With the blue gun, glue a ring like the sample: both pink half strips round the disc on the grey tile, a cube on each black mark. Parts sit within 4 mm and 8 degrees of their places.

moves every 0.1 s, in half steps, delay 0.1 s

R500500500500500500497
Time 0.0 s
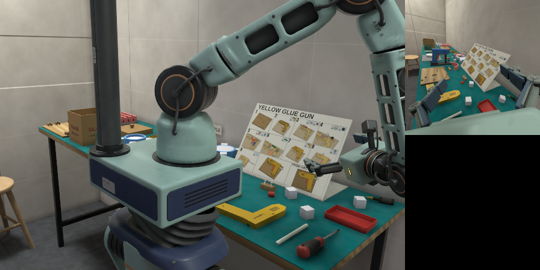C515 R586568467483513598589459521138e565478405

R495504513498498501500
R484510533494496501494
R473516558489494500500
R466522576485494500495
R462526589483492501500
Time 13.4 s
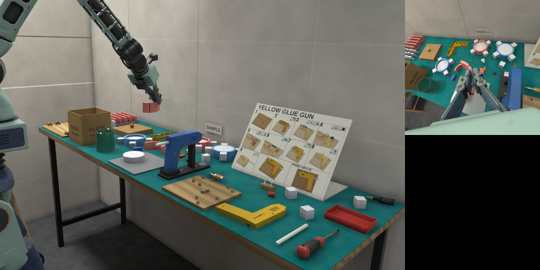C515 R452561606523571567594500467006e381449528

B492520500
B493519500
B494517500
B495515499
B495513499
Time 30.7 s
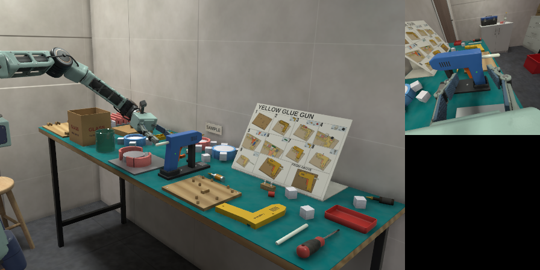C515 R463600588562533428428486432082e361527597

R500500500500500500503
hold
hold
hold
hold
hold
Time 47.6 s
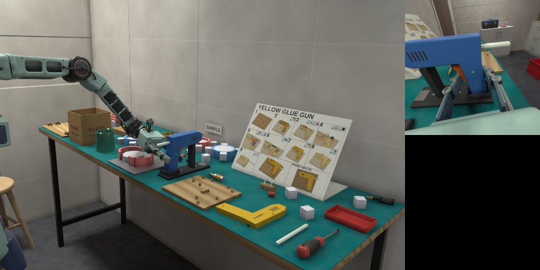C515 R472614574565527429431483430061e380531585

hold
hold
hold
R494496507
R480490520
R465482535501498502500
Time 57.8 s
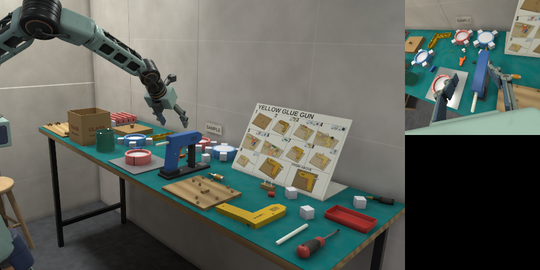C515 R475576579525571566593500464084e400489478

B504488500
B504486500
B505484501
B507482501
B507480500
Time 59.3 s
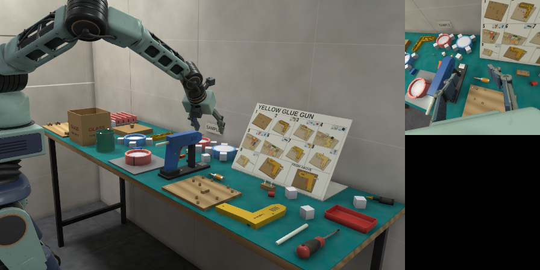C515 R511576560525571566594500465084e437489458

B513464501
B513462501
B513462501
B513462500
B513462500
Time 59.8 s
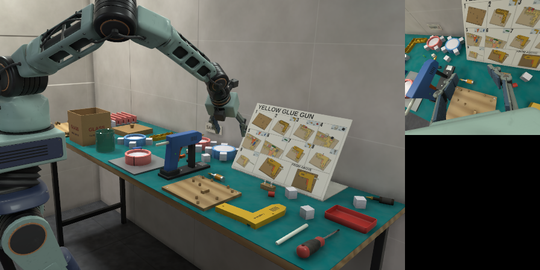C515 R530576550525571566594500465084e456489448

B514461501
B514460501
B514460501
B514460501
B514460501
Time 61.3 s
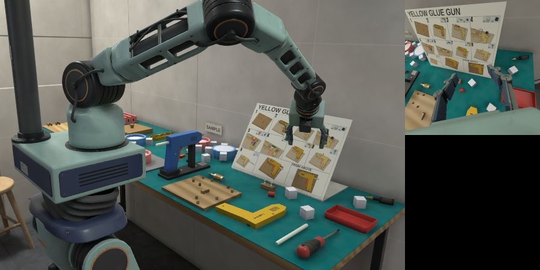C515 R589576519524571566594500466084e515489417

B511469500
B510470501
B509472501
B509474500
B509476500
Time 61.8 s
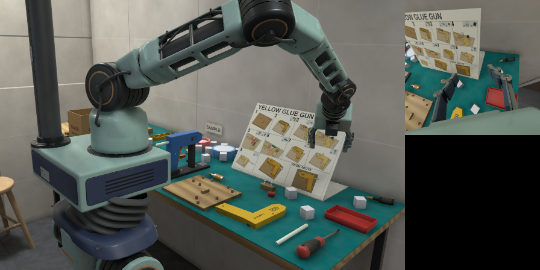C515 R604576511524571566594500466084e530489409

B508477501
B507479501
B507481500
B506483500
B505485500
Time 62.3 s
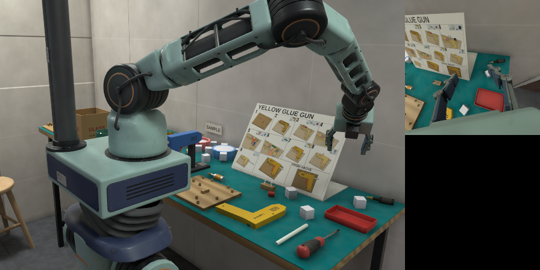C515 R614576506524571566594500466084e541489404

B504487500
B504489500
B503491500
B502494500
B501496500
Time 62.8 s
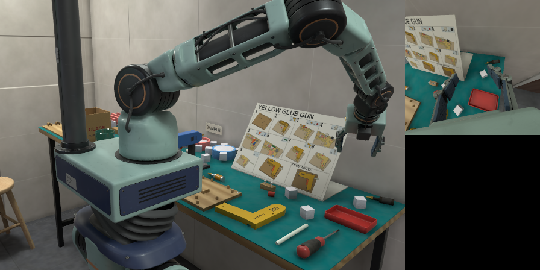C515 R619576503524571566594500466084e546489401

hold
hold
hold
R505520502500496500497
R513544505500494500500
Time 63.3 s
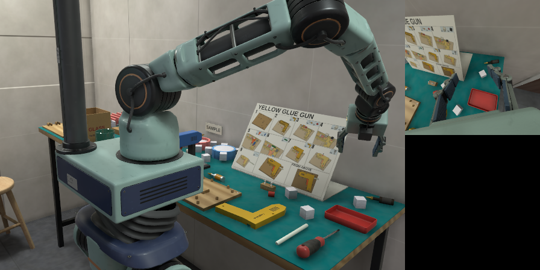C515 R620577503523571567594500467084e547490401

R521568508500490500500
R524582509500488500489
R526590508500488500500e533598512
R526592508500486500489e530602518
R526586508501486497500e521590523
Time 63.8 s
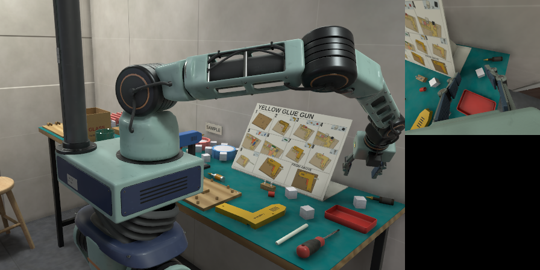C515 R627600505515571569598501478065e556514404

R525580511501488497500e518584531
R519566509500492500500e513568529
R515548504500494500500e508546527
R507524501e504524514
R504504500499500498497e502506504
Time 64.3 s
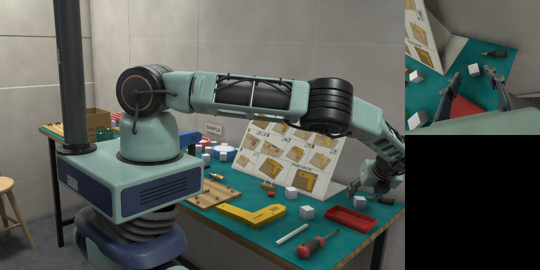C515 R632616507509570571599500486064e559531411

Re500498500
R500498500
hold
hold
hold
R504518509500498500491
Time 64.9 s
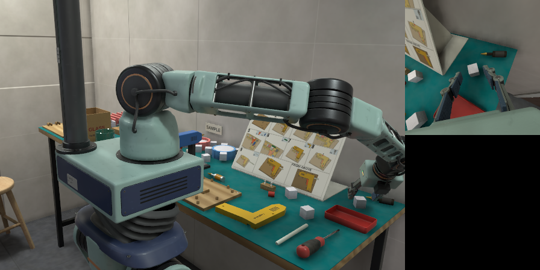C515 R632616507510570570599500486061e559530411

R506534519500494500489
R505538526
R504530524500498500500
R502516514
R502506505
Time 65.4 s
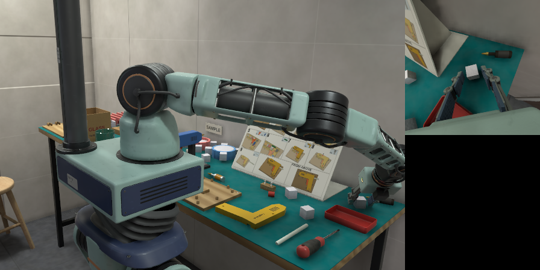C515 R633623512507571571599500490050e560538420

hold
R500500500500500500476
hold
hold
hold
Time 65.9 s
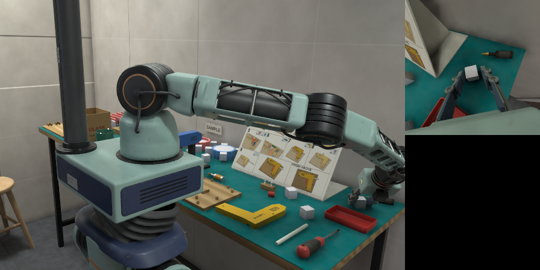C515 R633624512507571571599500489036e560538420

hold
hold
hold
hold
R498476496
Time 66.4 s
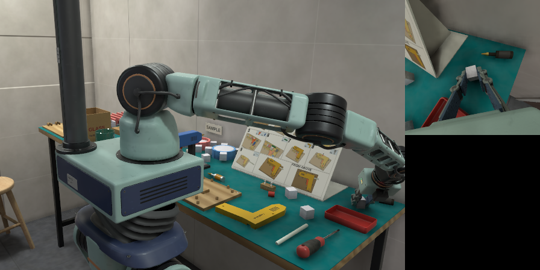C515 R633624512507571571599500489027e560538420

R494450496e498464475
R482428499e496444465
R466418508
R455412513
R448408516500500500500
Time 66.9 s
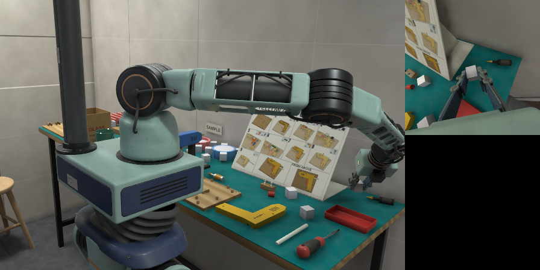C515 R626604514508570570599500489027e559521412

R446408517e483416477
R447410519
R447410519
R447408519
R447408519e469426494
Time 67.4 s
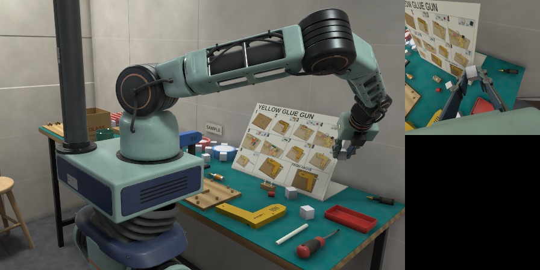C515 R611579519508571570599499489027e553496407

R445410520501500502500e467430495
R442412521e463430496
R434418524e461430500
R428430525e458434503
R419438529e455436507
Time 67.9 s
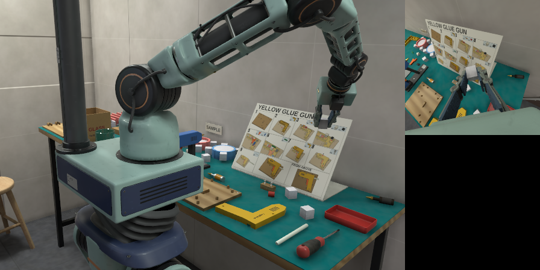C515 R594556525508571570599500489027e541476407

R411450532e456442508
R410464533e455446513
R406476535e456448519
R401486534500500500500e458452523
R398494536e457454527
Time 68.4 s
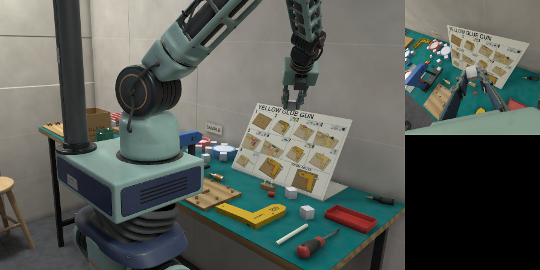C515 R568547534508571570599500489027e528460412

R398498536e456456534
R400498535
R400498535
R398500536
R398498536
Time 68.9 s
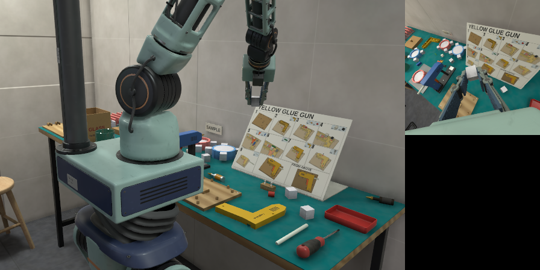C515 R539547543508571570599500489027e514448424

R398498536503500501500
R398498536
R401500534
R402498536
R404498535
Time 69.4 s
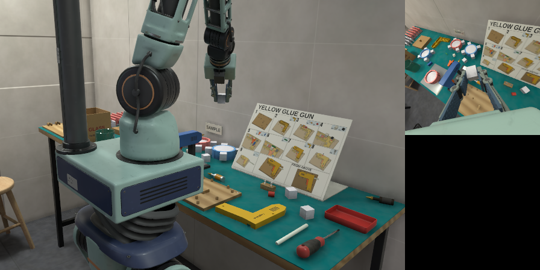C515 R511547553508570570599500488027e495440438

R411498532
R426500526e456494528
R442502521
R450504520
R448502521
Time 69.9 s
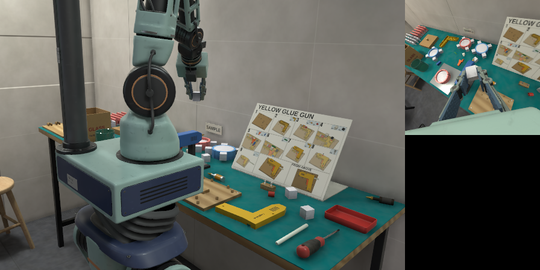C515 R492547560508571570599500488027e482438446

R442504521503498501500
R428514525e508506534
R421526528500500500500
R415540531
R412552529
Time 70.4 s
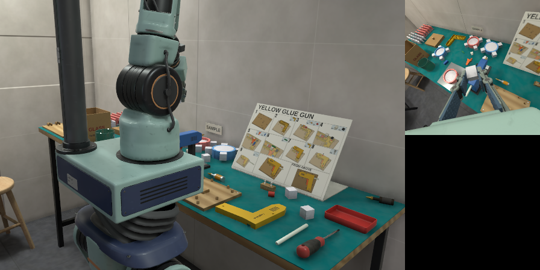C515 R472553566508571570599500488027e483440458

R418564527
R426572526
R432580523
R438584523e503570606
R441588519
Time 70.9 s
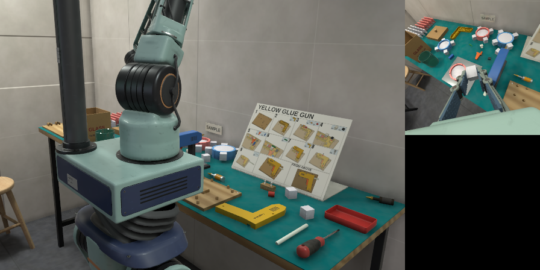C515 R453573573508571570599500488027e489456488

R441590519
R443588520
R443588519
R443586519
R447582519
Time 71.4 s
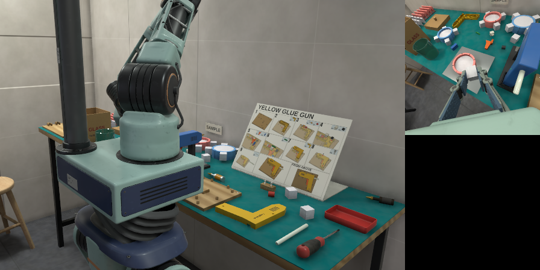C515 R436598579509571570599500488027e482480511

R456566515
R469546509
R483524505
hold
hold
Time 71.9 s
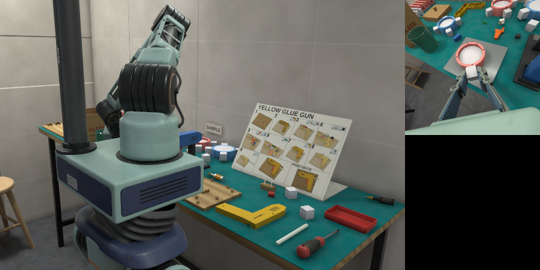C515 R429609581508570570599500488027e477491518

hold
R500516496
R501532493
R501544493500502500500
R499548494
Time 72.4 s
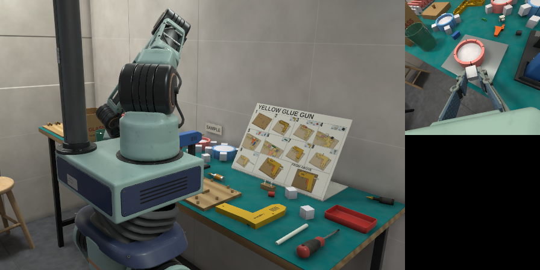C515 R429615580509571570599500488027e476496520

R500542496
R499530498
R499516498
hold
hold
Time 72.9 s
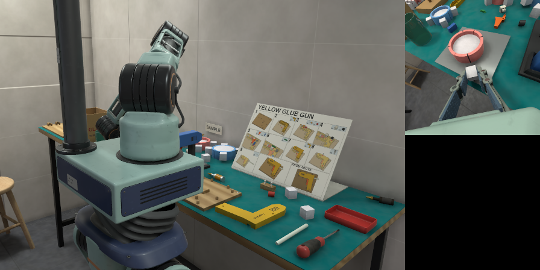C515 R429622579509570570599500487027e475502522

R500500500500500500516
hold
hold
hold
R502496499
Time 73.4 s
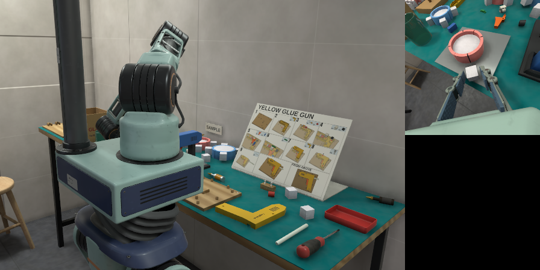C515 R429622579509570570599500487043e475502522

R500478491
R499458483
R503438477500498500500e506438478
R509422476500496500503
R517410475500494500500
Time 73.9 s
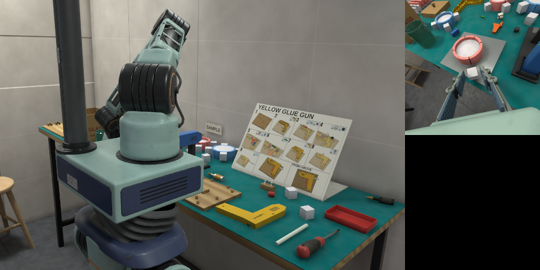C515 R430609575507570571599501489043e477489517

R526404475500492500504
R532404477499492498500
R537404480499492498500
R550416485500490500500
R568430492498486501503
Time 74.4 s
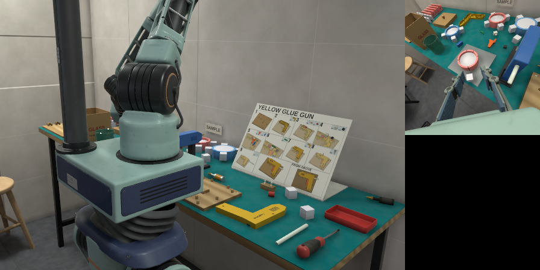C515 R440583569501570571600500498047e487464498

R585448500498486501500
R597464508500486500500
R601484512500484500500
R603500516499486498500
R602508519499488498500
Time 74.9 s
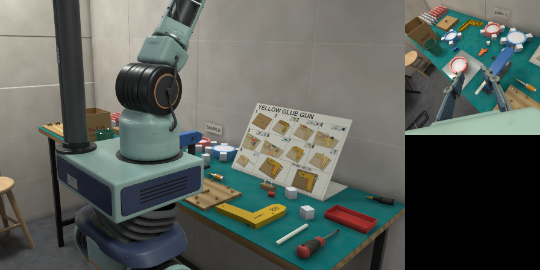C515 R466575571491571570599500512050e505456480

R601514521500486500503
R600518520500486500500
R603518521500488500500
R599516522500488500500
R599518522500488500500
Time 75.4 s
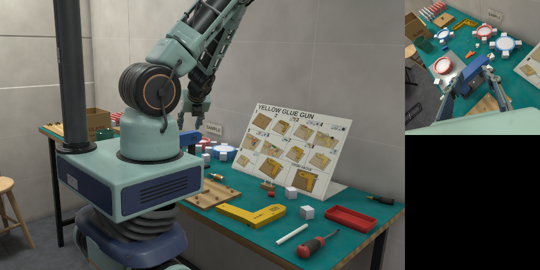C515 R494579577482571568597500525053e527466472

R599518522500488500500
R598522525500488500500
R591530532500488500500
R581542541500488500500
R556558552502490499500
